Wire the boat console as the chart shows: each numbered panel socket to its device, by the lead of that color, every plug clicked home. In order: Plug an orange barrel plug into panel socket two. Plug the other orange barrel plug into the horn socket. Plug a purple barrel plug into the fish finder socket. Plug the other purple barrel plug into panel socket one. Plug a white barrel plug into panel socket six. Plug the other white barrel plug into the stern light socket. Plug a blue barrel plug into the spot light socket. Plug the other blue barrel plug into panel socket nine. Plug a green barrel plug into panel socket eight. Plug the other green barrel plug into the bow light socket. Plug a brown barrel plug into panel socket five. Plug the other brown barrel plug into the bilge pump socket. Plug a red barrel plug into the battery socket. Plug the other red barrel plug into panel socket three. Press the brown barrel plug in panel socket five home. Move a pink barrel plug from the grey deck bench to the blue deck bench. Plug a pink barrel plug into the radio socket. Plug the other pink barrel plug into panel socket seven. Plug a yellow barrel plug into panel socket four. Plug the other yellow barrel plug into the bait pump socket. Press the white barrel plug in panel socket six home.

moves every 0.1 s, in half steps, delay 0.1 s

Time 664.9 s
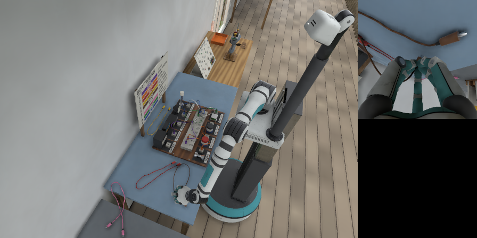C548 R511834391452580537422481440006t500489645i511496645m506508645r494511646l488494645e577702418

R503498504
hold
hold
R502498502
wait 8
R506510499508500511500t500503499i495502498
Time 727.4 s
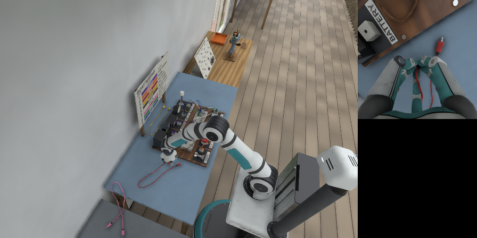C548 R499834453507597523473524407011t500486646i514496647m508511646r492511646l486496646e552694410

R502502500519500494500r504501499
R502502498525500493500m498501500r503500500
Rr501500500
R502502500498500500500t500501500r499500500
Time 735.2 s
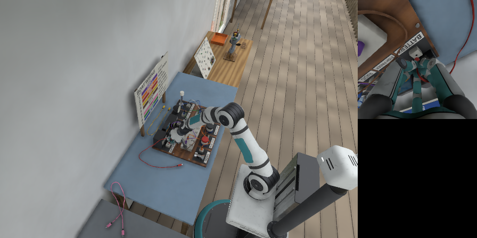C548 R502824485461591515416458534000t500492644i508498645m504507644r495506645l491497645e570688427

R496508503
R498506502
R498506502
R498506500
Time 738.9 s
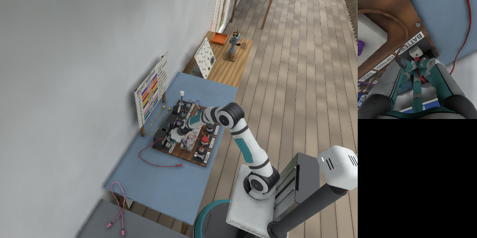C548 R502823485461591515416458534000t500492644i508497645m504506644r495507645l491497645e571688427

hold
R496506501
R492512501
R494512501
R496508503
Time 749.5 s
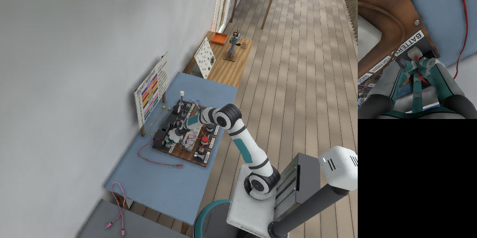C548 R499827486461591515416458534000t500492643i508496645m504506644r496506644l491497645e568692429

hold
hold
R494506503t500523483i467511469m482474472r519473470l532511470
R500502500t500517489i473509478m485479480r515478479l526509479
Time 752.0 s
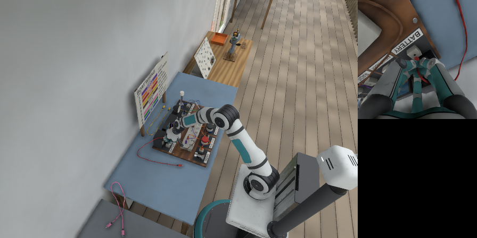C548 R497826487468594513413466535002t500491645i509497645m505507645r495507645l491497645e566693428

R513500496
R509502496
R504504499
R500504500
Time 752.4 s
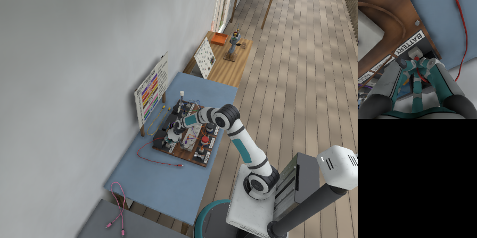C548 R499826486468594513413466535002t500491645i508497645m505507645r495507645l491497645e567692428

R500504500
R500506500
R500506500
hold
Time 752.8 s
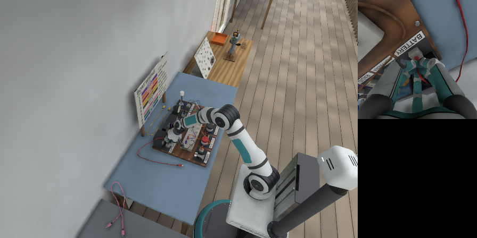C548 R499827487468594513413466535002t500491645i509497645m505507645r495507645l491497645e567693429

hold
R498504500
R494504501
R494504503
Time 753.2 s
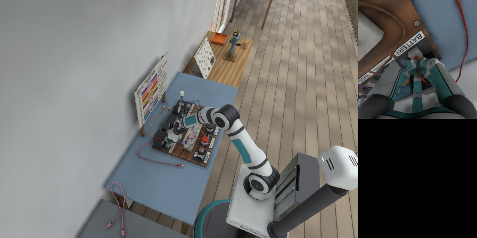C548 R499827487468594513413466535002t500491645i509497645m505507645r495507645l491497645e566693429

R492506503
hold
R494508503
R496508501
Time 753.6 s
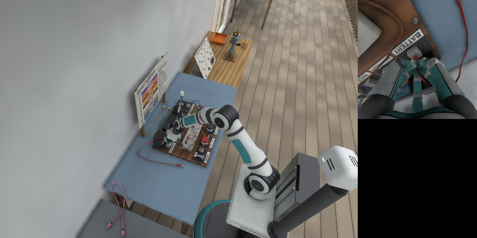C548 R497827487469594512413466535002t500491645i509496645m505508645r495508646l491497645e566694429

R498510500
hold
hold
R500512500t500508495i486505491m492488491r509487490l513504492
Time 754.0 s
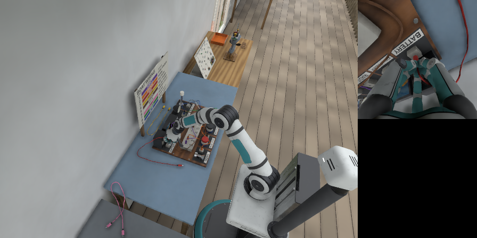C548 R497827487469594513412466535002t500491644i509496645m505508645r495508646l491497645e566694429

R502516500t500515490i478508483m487481483r514480482l522507484
R502518500t500517489i475509480m486479480r515478479l524508481
R504520499
R504518499l525507481
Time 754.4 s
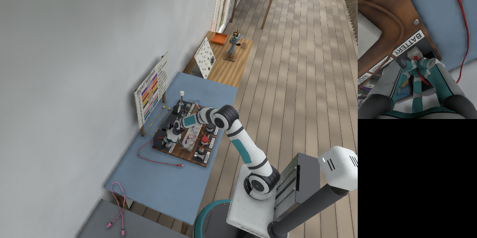C548 R498828487469594512413466535001t500492644i509497645m504508645r495508645l491498645e566695430

R504516497
R504516497
hold
hold
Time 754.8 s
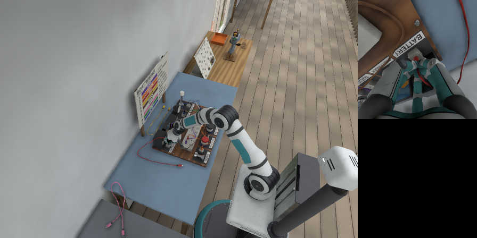C548 R498828487468594513413466535001t500492644i509498645m504508645r495508645l491498644e566694429

R500510500t500522483i467510470m481472470r520471469l532509471
R498504500t500523481i466511467m480470467r521469466l534509468
R498500500t500524481i465511466r521469465l534509467
R498496502
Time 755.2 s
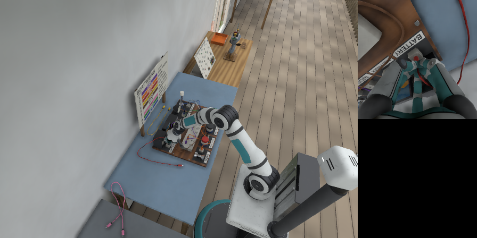C548 R498828487469594512413466535001t500492644i509497645m504508645r496508645l491498644e566694429

R498494502
R498492502
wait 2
R500496500t500526478i463512462m479469463r522468462l536510463
R502500500r521468462l536510463
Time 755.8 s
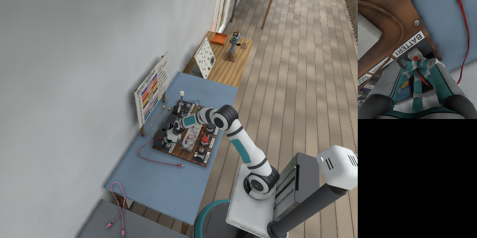C548 R498828487469594512412467535001t500492644i509497645m504508645r496508645l491498645e566694429

R502500500503500506500t500518486i472509474m484476475r516475474l528508475
R502498500504500509500t500502497i491503492m496492493r504492492l509502493
R504498499504500509500t500490503i507497501m506506502r494505501l493497502
R504496499504500509500t500493503i506498502m505505502r495504502l495498502
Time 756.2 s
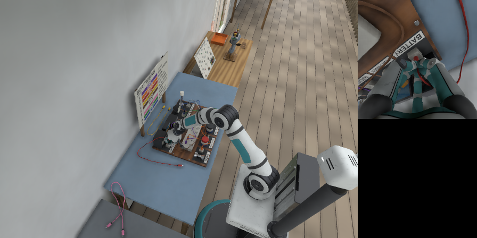C548 R498828487465593514414463534002t500491643i509497644m505508644r495508645l491497644e567693429

R506492497503500508500t500489504i510497503m506508503r493507503l490496503
R506492499503500506500t500495502i505499502m503504502r496504502l495498502
R504490499t500495500i506498500m503504500r497505500l494498500
R504488497m502503500
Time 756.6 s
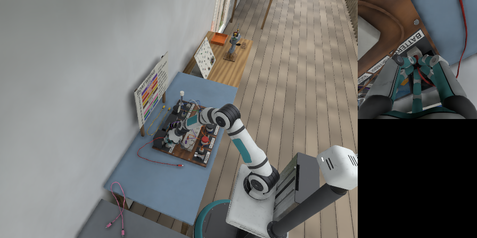C548 R499827487461591516416458533021t500481647i517494647m511515647r489514647l483494647e568692429

R506482497i503499500l497499500
R509474496
R511460496r499501500
R513448494
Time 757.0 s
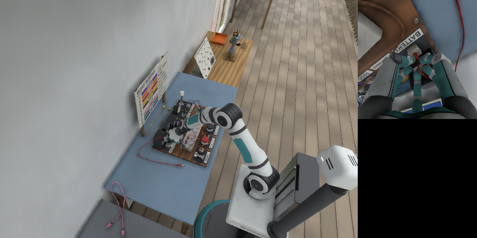C548 R500822486461591516416458533026t500479647i520493647m512517647r488517646l480493646e570688427

R511434494
R504428499
R502454500
R502484500
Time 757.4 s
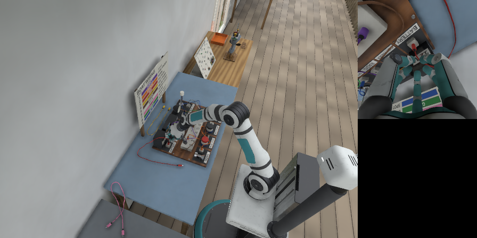C548 R501809486461590516416457533027t500479647i520493647m513517647r487518646l480493647e575680422

hold
hold
B501499500
B505493500
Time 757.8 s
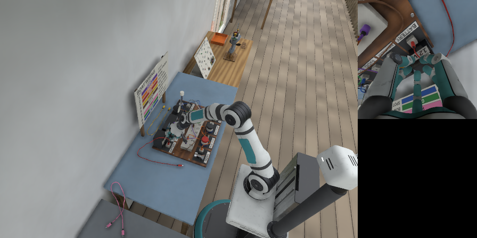C548 R501808486461591516416458533027t500479647i520493647m513517647r487518646l480493647e575680422

B513482500
B522469501
B528460501
B531456500
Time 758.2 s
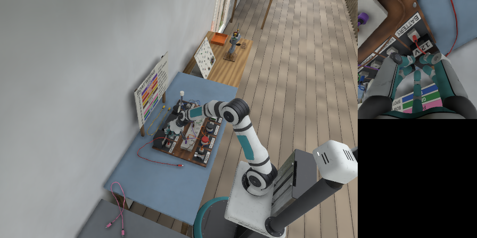C548 R498808497461591516416458533027t500479647i520493647m513517647r487518646l480493647e572681436

B531457500
B528462501
B521472501
B511484500
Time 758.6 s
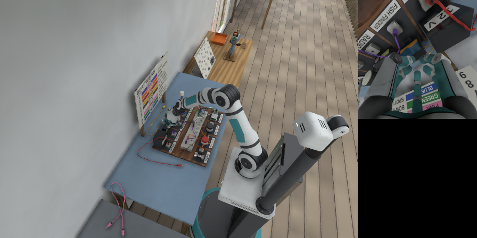C548 R494809517461591515416458533027t500479647i520493647m513517647r487518646l480493647e568680453

hold
hold
hold
hold
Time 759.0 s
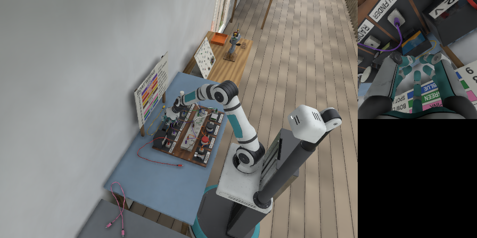C548 R493808521461591516416458533027t500479647i520493647m513517647r487518646l480493647e567680457

hold
hold
hold
hold
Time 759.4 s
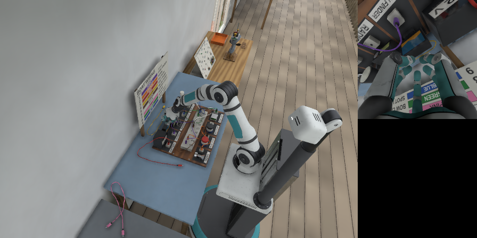C548 R493808521461591516416458533027t500479647i520493647m513517647r487518646l480493647e567680457

R506490477495498497500
R509484450491494494500
R511486425484490489500
R514494408478488482500
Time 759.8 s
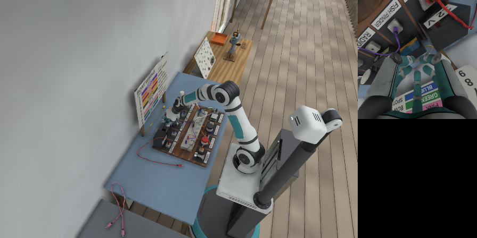C548 R494806511465593508412464532027t500479647i520493647m513517647r487518646l480493647e568677454

R515498394475486474500
R517500383473484466500
R517500381476482460500
R516500385482480455500
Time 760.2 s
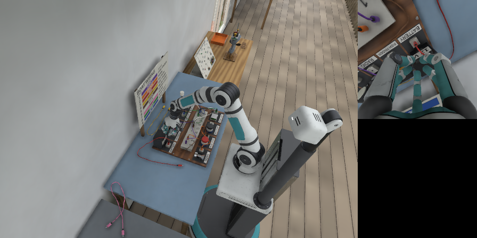C548 R498806486489599488404492525027t500479647i520493647m513517647r487518646l480493647e565676447

R513506392489480451500
R512512398495478450500
R511522404499478451500
R510532413504478453500
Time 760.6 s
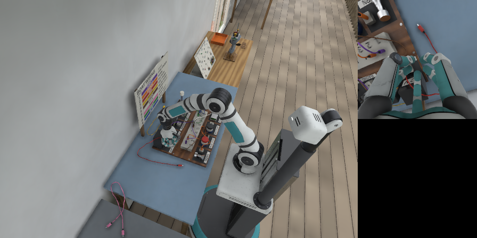C548 R502809464527595486405528510027t500479647i520493647m513517647r487518646l480493647e553681440

R510550423508480454500
R509566435510482455500
R506576454510486464500
R504576475507490472500
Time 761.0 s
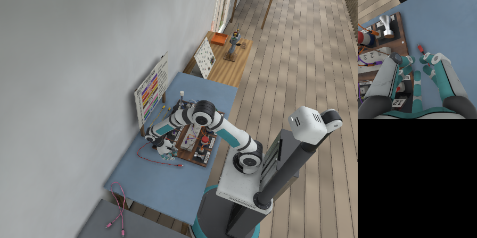C548 R504820451555583497417555501027t500479647i520493647m513517647r487518646l480493647e540692434

R504566489503494483500
R503550495501498492500
R504526499
hold
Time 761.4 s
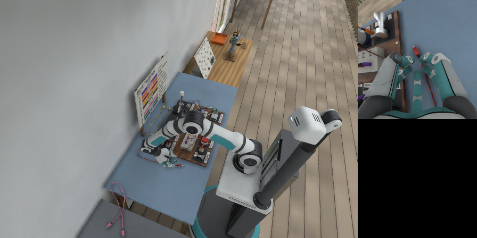C548 R505833448565576501424565500027t500479647i520493647m513517647r487518646l480493647e530708432

hold
hold
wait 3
R500498502
hold
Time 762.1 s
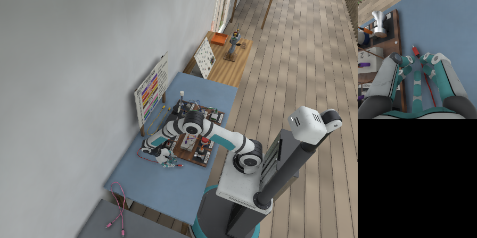C548 R505834448564576501424564500027t500479647i520493647m513517647r487518646l480493647e529709432

hold
hold
R522504500500504500500t500498500i502500500m501502500r499501500l498499500
R542508498500506500500
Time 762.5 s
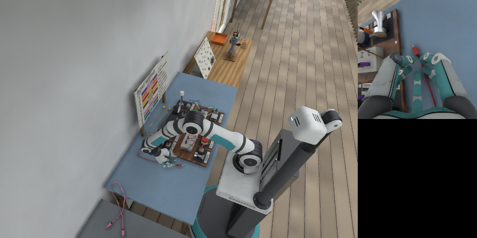C548 R505834448564576500424564500027t500479647i521493647m513518647r487518646l479493647e529709432

R542510498m501501500
R530512499498502502500
R526512499
R524512500500500500500
